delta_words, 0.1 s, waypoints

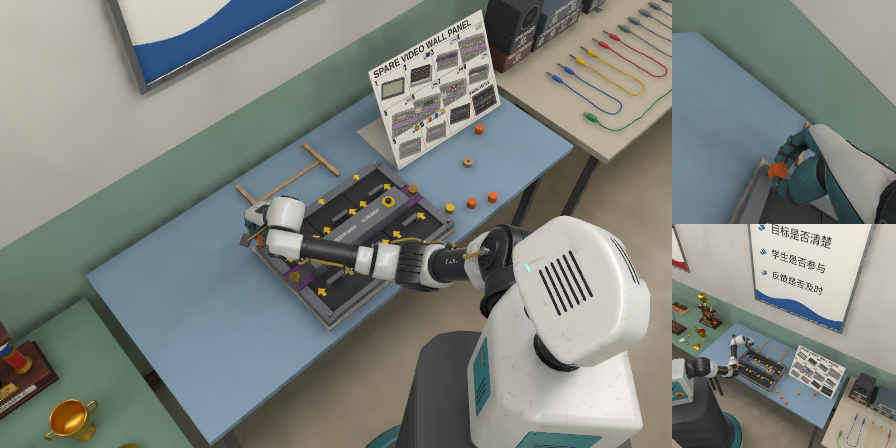R -196 1288 849, 0 100 0, -66 0 75, 15, tips 15 30 124, 24 60 125, 7 60 125, -10 43 56, -22 42 51. Base. Camera 1367, -1 82 57, 100 1 0

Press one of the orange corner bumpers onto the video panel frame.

R left 1 down 9 away 2 close 14t502520494i498489496m499491497r500500500l501499501 B500500500
